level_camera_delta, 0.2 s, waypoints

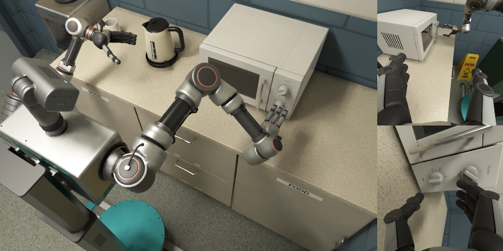R 289 1031 744, 48 22 85, 23 -96 12, 66, tips 0 -43 145, 23 41 147, 0 41 147, -23 41 147. L -339 871 1025, 88 33 -34, -35 -1 -94, 126, tips 0 76 145, 23 -74 147, 0 -74 147, -23 -74 147. Base. Camera 1107, -6 82 57, 100 7 0

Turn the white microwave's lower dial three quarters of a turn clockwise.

R502514520499500489501t500500500i500500500m500500500r500500500 L500500499 B500500500
